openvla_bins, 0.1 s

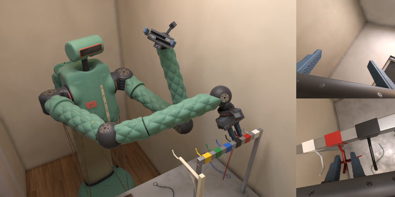R 392 172 946, 42 88 22, -84 47 -27, 24. L 44 -252 872, -14 16 -98, -90 -44 6, 110. Camera 1028, -4 -86 -50

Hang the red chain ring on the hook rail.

129 130 128 128 128 128 39 128 128 128 128 128 128 255
